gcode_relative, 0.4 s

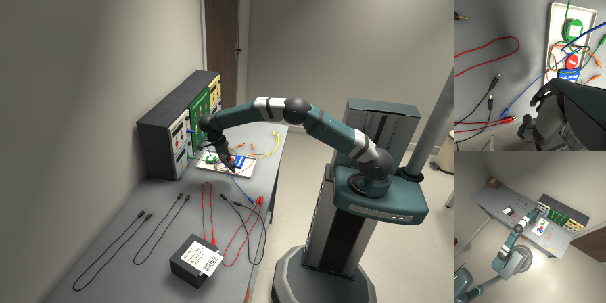R 85 -507 98, 47 75 -46, -60 -11 -79, 11, tips 17 28 106, 18 66 108, 6 43 74. Base. Camera 968 -269 857, -78 -24 -58, -30 95 0

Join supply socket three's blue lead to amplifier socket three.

G91 G1 X19.4 Y31.8 Z-22.1 A6.8 B18.9 C-19.9 S11.5
